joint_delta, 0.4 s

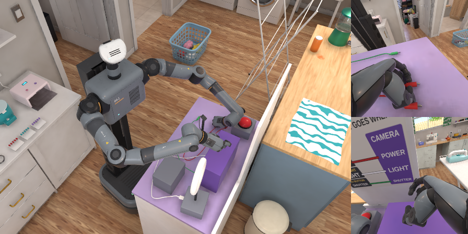R joints 74 29 -51 72 -113 51 -108, 648 161 1168, -5 72 -69, 100 -1 -9, 15, tips 17 25 108, 26 69 109, 6 44 75, -13 41 67. L joints 45 60 -61 54 -104 101 30, 465 464 850, 1 43 -90, 93 32 16, 2, tips 18 -31 108, 25 -56 109, 6 -44 74, -13 -40 66. Torso joints 727. Base. Camera 1041 -643 2421, -41 47 -78, 75 67 1

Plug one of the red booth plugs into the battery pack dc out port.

R500500500499500500500501t500500500i500500500m500501500r500500500 L500498499497499499499498t502485493i499515491m500500498r500500498 B500500500
